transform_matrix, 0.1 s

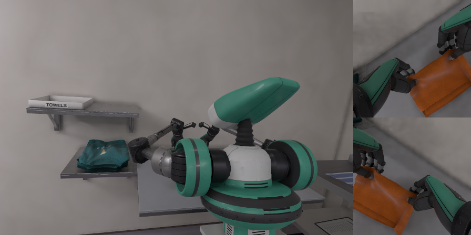R 635 -62 905, -20 19 -96, 98 9 -19, 3, tips 17 40 123, 22 59 125, 5 58 125, -12 52 120, -28 56 109. L 632 74 906, -18 -19 -96, -98 10 16, 3, tips 18 -42 123, 22 -60 125, 3 -59 125, -12 -53 120, -27 -56 109. Base. Camera -509 410 1354, 95 -24 -19, -22 -97 9
right matrix: -0.052 0.978 -0.204 0.635 0.977 0.091 0.191 -0.062 0.205 -0.189 -0.960 0.905; gripper: 0.003; thumb: 0.017 0.040 0.123; index: 0.022 0.059 0.125; middle: 0.005 0.058 0.125; ring: -0.012 0.052 0.120; little: -0.028 0.056 0.109
left matrix: -0.067 -0.982 -0.179 0.632 -0.976 0.102 -0.194 0.074 0.209 0.162 -0.964 0.906; gripper: 0.003; thumb: 0.018 -0.042 0.123; index: 0.022 -0.060 0.125; middle: 0.003 -0.059 0.125; ring: -0.012 -0.053 0.120; little: -0.027 -0.056 0.109
base: 0.000 0.000 0.000

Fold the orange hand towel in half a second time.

right matrix: -0.048 0.974 -0.220 0.645 0.977 0.092 0.194 -0.062 0.209 -0.206 -0.956 0.895; gripper: 0.000; thumb: 0.019 0.068 0.109; index: 0.020 0.041 0.118; middle: 0.005 0.049 0.122; little: -0.028 0.055 0.109
left matrix: -0.070 -0.976 -0.206 0.642 -0.976 0.109 -0.188 0.074 0.206 0.188 -0.960 0.896; gripper: 0.000; thumb: 0.020 -0.069 0.108; index: 0.020 -0.042 0.118; middle: 0.004 -0.050 0.121
